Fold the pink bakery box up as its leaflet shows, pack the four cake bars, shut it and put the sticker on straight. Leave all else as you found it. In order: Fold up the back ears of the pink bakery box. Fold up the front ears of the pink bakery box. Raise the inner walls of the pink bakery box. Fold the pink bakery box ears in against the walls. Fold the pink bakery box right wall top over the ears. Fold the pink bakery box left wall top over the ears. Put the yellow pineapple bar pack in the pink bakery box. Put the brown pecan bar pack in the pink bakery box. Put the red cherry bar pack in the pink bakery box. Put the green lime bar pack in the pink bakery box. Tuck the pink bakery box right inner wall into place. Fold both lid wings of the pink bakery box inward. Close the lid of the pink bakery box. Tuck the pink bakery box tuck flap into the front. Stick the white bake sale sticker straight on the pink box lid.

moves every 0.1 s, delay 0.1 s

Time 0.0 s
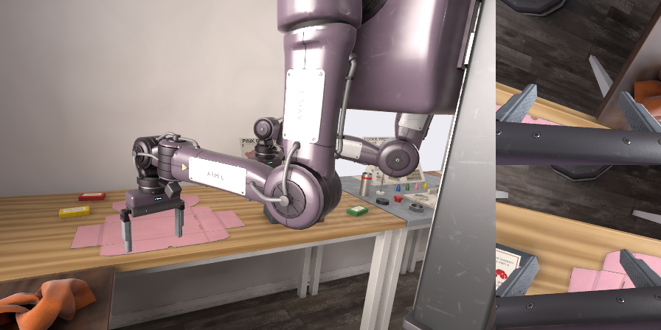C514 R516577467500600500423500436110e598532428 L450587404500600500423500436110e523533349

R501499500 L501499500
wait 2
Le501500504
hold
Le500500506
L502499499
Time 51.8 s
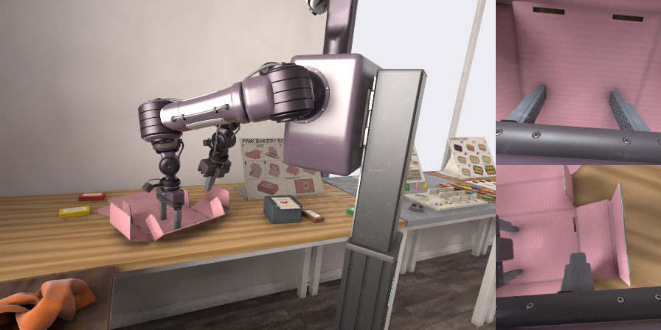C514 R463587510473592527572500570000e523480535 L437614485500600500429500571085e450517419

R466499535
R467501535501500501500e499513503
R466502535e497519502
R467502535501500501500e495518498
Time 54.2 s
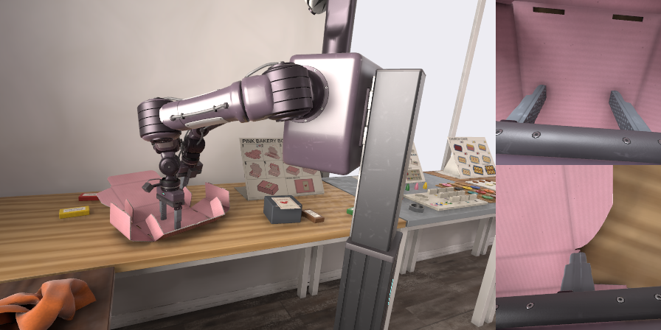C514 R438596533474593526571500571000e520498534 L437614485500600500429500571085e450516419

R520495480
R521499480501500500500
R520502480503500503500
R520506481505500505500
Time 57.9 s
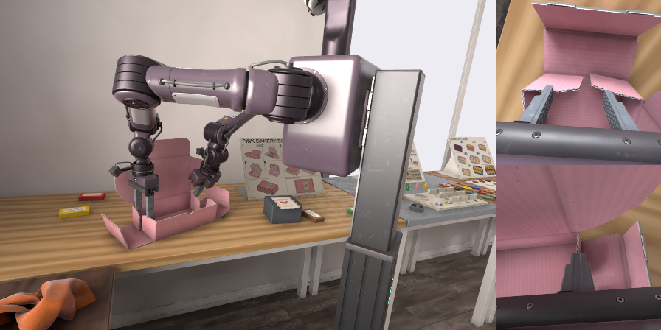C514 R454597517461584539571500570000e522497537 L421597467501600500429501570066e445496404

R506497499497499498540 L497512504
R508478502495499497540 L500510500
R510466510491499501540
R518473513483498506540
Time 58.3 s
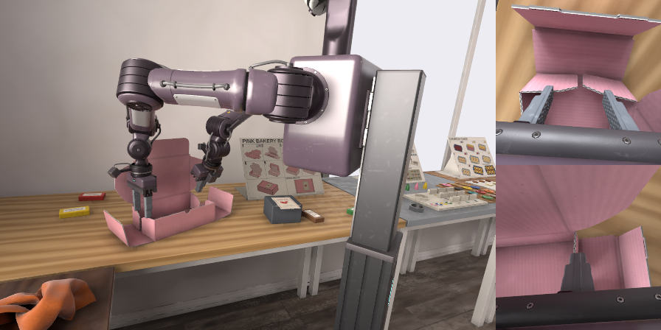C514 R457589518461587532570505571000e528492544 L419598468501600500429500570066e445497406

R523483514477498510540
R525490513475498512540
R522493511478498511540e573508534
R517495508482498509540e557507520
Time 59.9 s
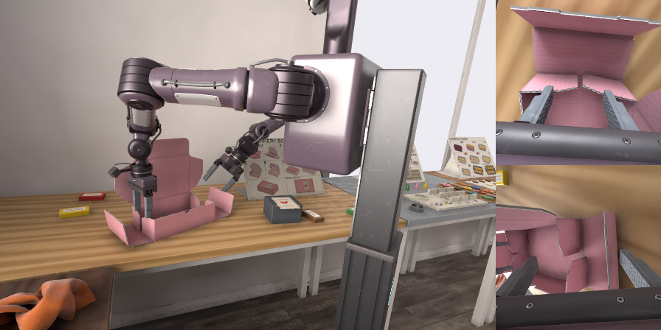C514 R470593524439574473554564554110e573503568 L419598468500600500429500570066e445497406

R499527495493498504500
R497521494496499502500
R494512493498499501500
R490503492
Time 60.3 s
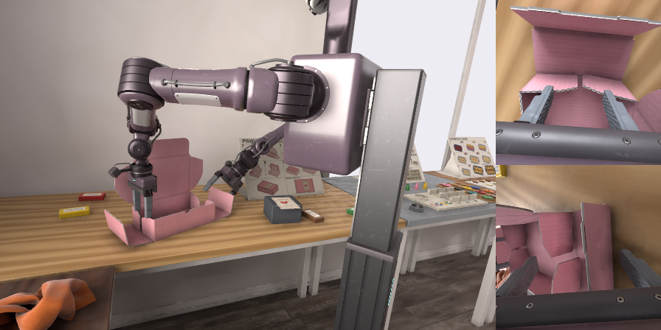C514 R469603522437569466550571550110e570509567 L419598468500600500429500570066e445497406

R489496492e487498498
R490490492500501500500
R488482490502504503500
R486478487505508507500
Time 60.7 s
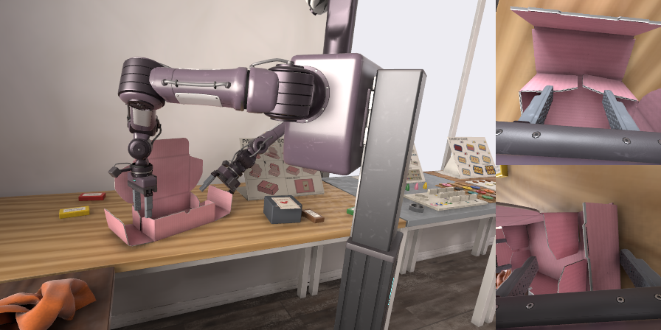C514 R466599520435570470551569550110e568508566 L420598468500600499429501570067e445497406

R487480485506509509500
R487482484505509509500
R487486484501508510500
R488491485496506512500 L502510497
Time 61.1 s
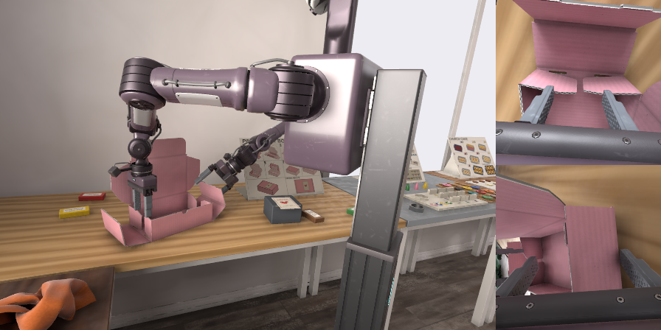C514 R461591516424563485550571550110e567509566 L419598468500600500429500570065e445497407

R489495487492504512500
R490499487489501511474
R492508488489499510500
R493516488490499509465e493521493
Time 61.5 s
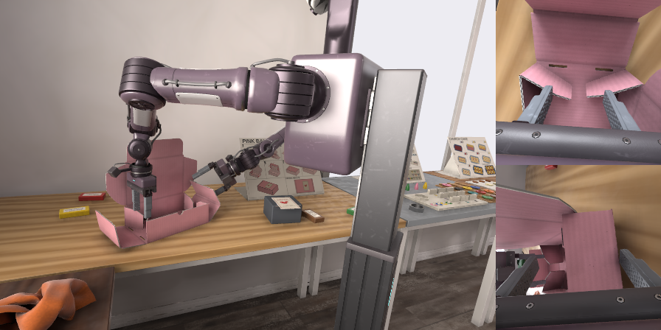C514 R459589514415550484541582540109e569515565 L419598467499600499429500570067e445497406

R494515488
R495509488495498503500
hold
R497508490497498501483
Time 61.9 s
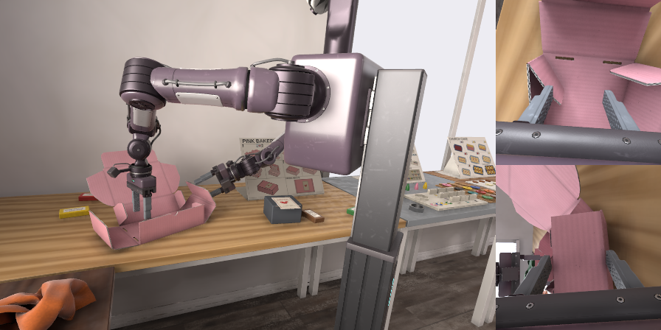C514 R458591513413546482537585537073e568517564 L419598466500600497429502571067e445497407

R497513490500498497500
R498518490505498491484
R497520490508499489500
R495518488507499489500
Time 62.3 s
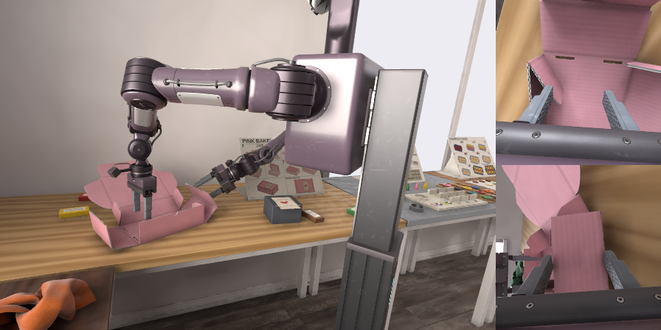C514 R459595515418556488546576546069e565515564 L419598467501600497429503571067e445497408

R494513487503498493500
hold
R502498504501501501500 L499500497500500500500
hold
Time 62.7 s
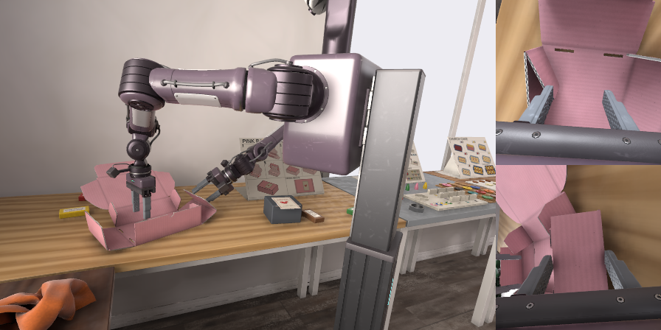C514 R457597513422562490550571550069e562515564 L419598467502600496430504571066e445497408

hold
hold
hold
hold
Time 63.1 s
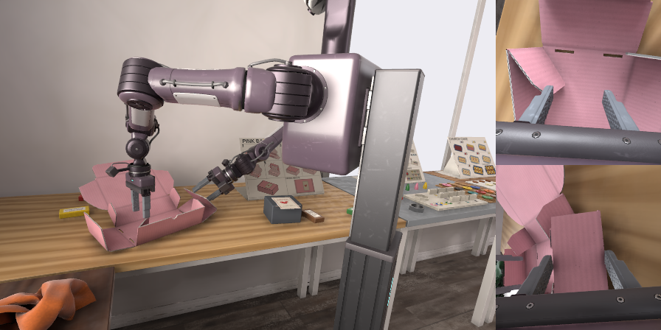C514 R458597513421561490549571550069e563515564 L419598466502600497430504571066e445496407

L503492503502499502500
L506484509504499503500
L513493518
L519510523
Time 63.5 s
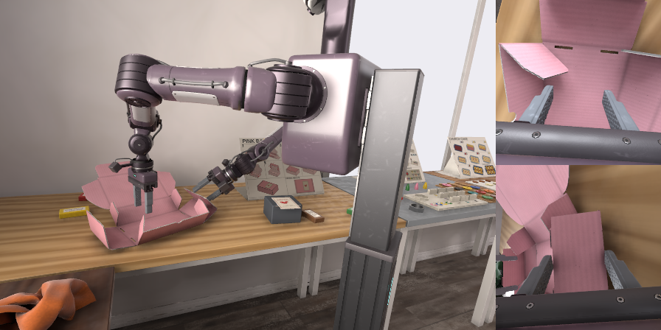C514 R458597514422561491550571550069e563514564 L421594471499600500429499570066e445495407

L516527519
L508536509
L504534502
L502526500
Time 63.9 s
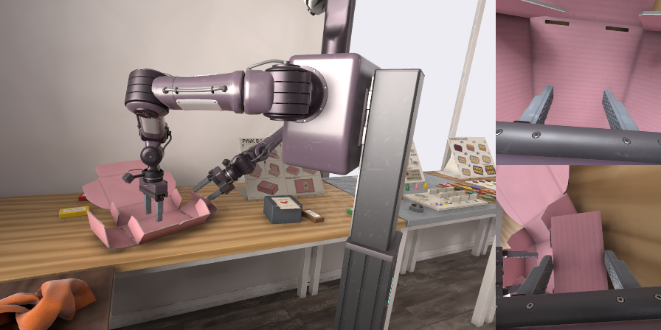C514 R458597514422561491550571550069e563514564 L426608477499600500429500570066e446503414

L501519499
L501514499
L501511499
L501509499
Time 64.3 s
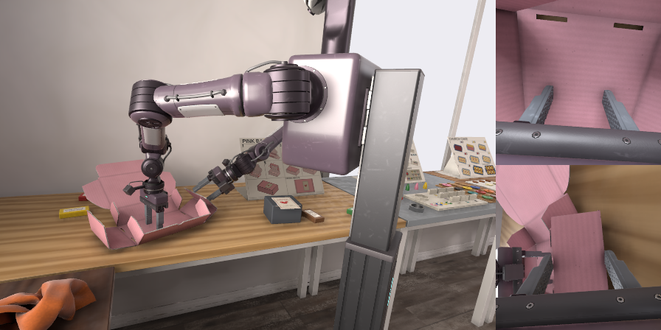C514 R458597514421561491550571550069e563514564 L426614477499600500429500570066e447507416

L501509499
hold
hold
R502497501501500499500 L503509501
R504494502501501498500 L506509503
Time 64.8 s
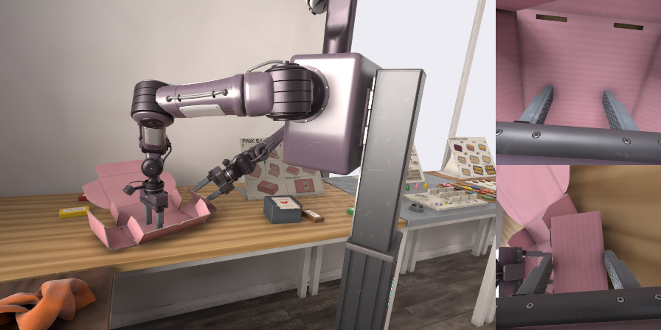C514 R458597514421561491550571550069e563514564 L426614477500600500429500570066e447507417

R505491503502501498500 L510510506e503503506
R504490502502500498515 L515510509
R503490501502500498500 L519510512
R503491501502500498500 L520510513
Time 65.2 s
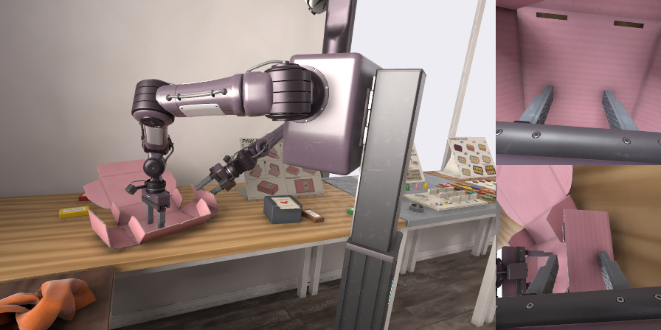C514 R460593515423564494552568551054e564511565 L427614479499600499429500570066e448507419

R502492500502500498500 L520510512
R499502501499500501500 L499500500500500500500
hold
hold
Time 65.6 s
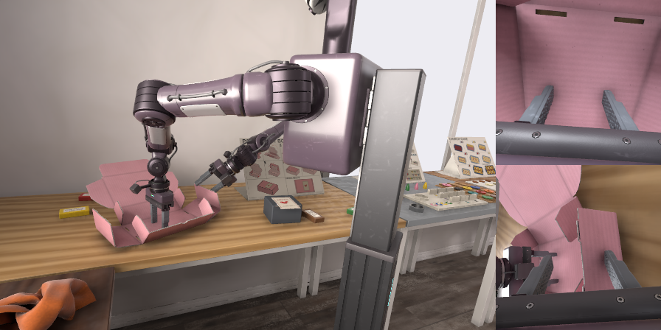C514 R460593515424565494553567551069e565511565 L429614480500600499429500571066e448507419

L501500499
hold
R501500500500500500540 L501501498
R503501502500500500540 L501504498501500499500
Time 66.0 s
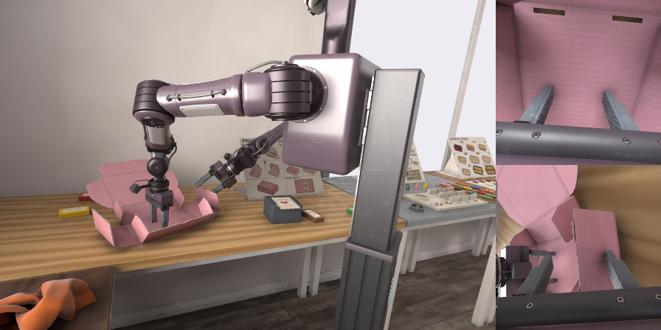C514 R460592515423564494553568551069e565511565 L429614480499600499429500571066e448507419

R506501504500500500540 L501506498
R507502505500500500540
R505502505500500500533
R503502503
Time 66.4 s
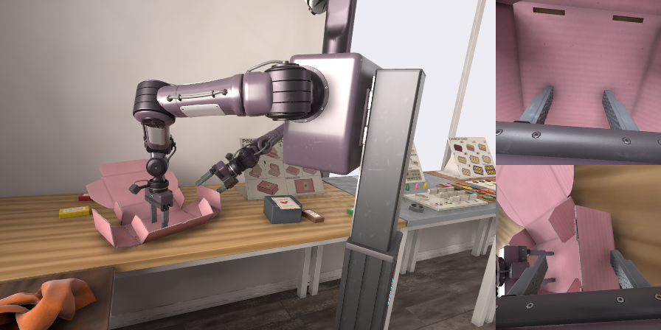C514 R462593517423564494553568551099e568511566 L429614480500600500429500571066e448507419

hold
hold
R500500500
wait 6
R499500498
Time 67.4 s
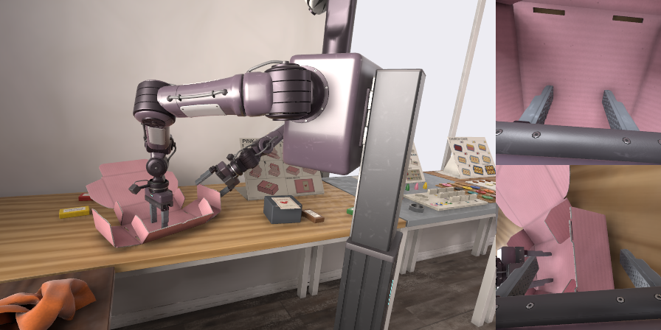C514 R463593518423564494552568551110e568511566 L429614480500600500429500571066e448507419

R498500497
hold
hold
R500497500501500500460
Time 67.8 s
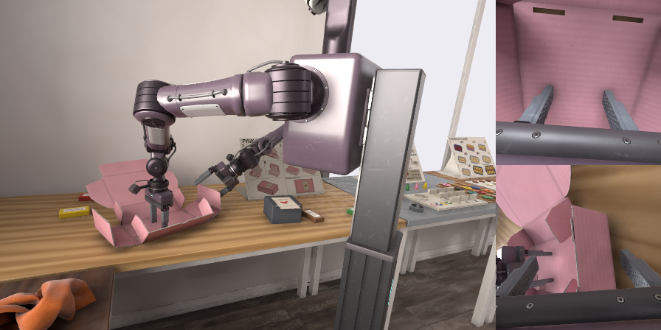C514 R462593517423564494552568551110e567511566 L429614480500600500429500571066e448507419

R499486502501500500460
R496474505500500499460
R490468507502500496500e495480502
R484469508505499492500e482475500
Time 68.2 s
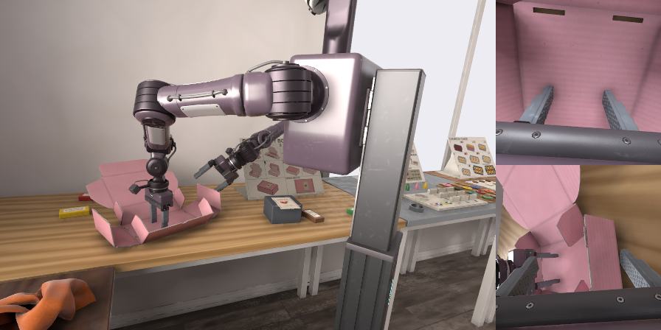C514 R460584520425566495554566553110e568506567 L429614480500600500429500571066e448507419

R478479507507498489500e467477493
R475491506509498487500
R474497505510498486460
R475499505510498485460
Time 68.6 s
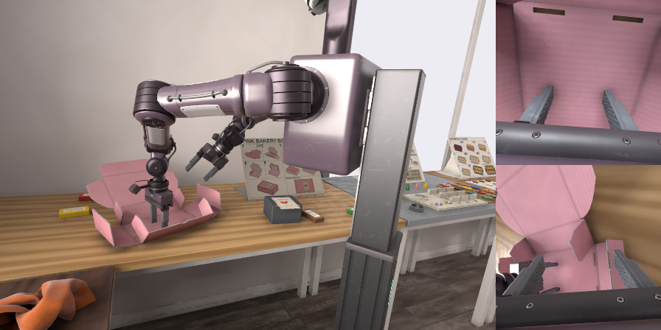C514 R450578523438579502563548562077e551497562 L429614480500600500429500571066e448507419

R476502506510498485460
R477506506509499486460
R478510506509499486460
R479514506509499486466
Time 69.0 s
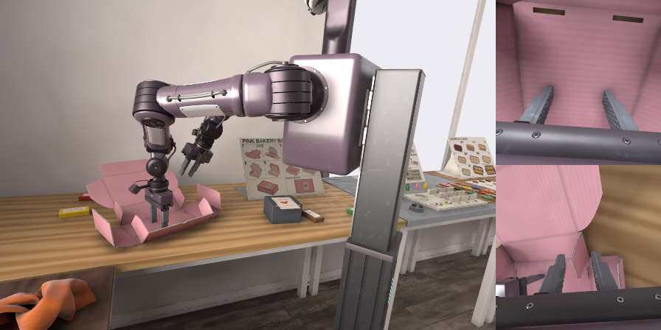C514 R439581526457590513569523569020e532494548 L429614480500600500429500571066e448507419

R479518506509500486500
R480522505509500486500e457510441
R485522502507500491500
R490520500504500497500
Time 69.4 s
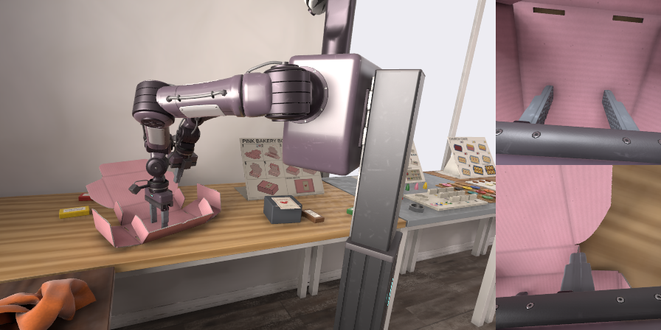C514 R430590527475594524571501570000e516498527 L429614480500600501429500571066e448507419

R497514502501500499500
hold
hold
hold
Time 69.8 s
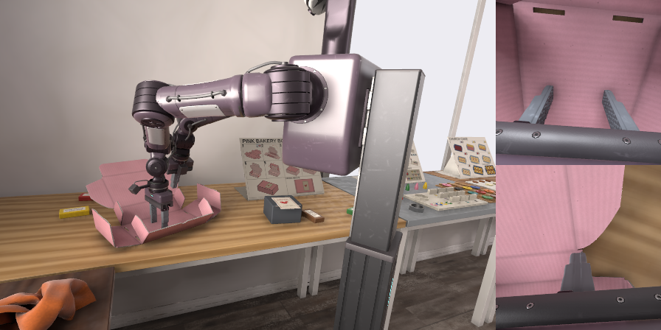C514 R429594528476594524571500570000e514501523 L429614480500600500429500571066e448507418

hold
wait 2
R502500501
hold
R501499500
